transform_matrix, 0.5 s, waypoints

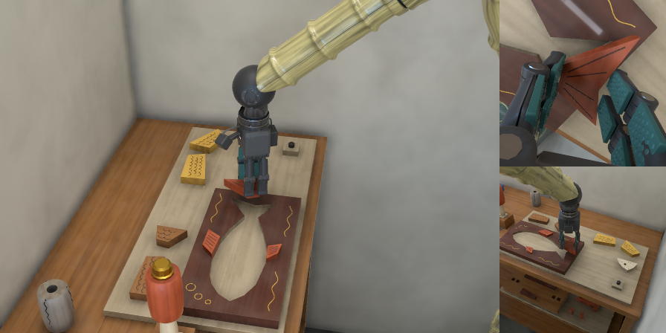R 646 -492 100, 0 -1 -100, -23 -97 1, 46. Base. Camera 1124 466 906, -36 -73 -58, -90 44 0
matrix: 0.974 -0.227 0.005 0.646 -0.227 -0.974 -0.006 -0.492 0.006 0.005 -1.000 0.100; gripper: 0.046
base: 0.000 0.000 0.000

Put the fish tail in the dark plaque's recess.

matrix: 0.806 -0.593 0.002 0.655 -0.593 -0.805 -0.009 -0.461 0.007 0.006 -1.000 0.083; gripper: 0.036
base: 0.000 0.000 0.001
